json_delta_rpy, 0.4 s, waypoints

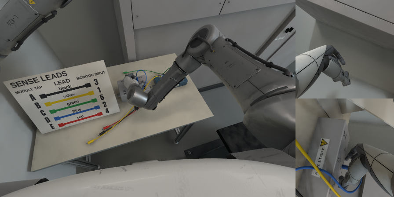R 643 -5 79, 70 -50 -51, 59 81 1, 38, tips 13 13 128, 16 89 129, 7 47 80, -11 44 71. L 704 250 549, 51 50 -70, -85 18 -49, 13, tips 16 -30 122, 18 -71 124, 6 -47 80, -11 -44 71. Base. Head -7 58. Camera 126 -7 695, 52 -6 -85, -12 -99 0

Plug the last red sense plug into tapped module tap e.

{"right": {"position": {"x": -119.6, "y": 55.9, "z": 76.1}, "rotation": {"roll": 15.8, "pitch": 16.3, "yaw": -6.1}, "thumb": {"thumb_x": 0.2, "thumb_y": -0.4, "thumb_z": 0.2}, "index": {"index_x": 0.5, "index_y": -0.5, "index_z": 0.0}, "middle": {"middle_x": 0.0, "middle_y": 0.0, "middle_z": 0.1}, "ring": {"ring_x": 0.0, "ring_y": 0.0, "ring_z": 0.1}}, "left": {"position": {"x": -0.1, "y": 0.2, "z": -0.1}, "rotation": {"roll": 0.1, "pitch": 0.0, "yaw": 0.0}, "thumb": {"thumb_x": 0.2, "thumb_y": 0.6, "thumb_z": 0.1}, "index": {"index_x": -0.1, "index_y": 0.0, "index_z": 0.0}, "middle": {"middle_x": 0.4, "middle_y": -0.1, "middle_z": -0.2}, "ring": {"ring_x": 0.0, "ring_y": -0.7, "ring_z": -0.4}}, "base": {"forward": 0.0, "left": 0.1, "turn_left": 0.0}, "head": {"pan": 0.1, "tilt": 0.0}}
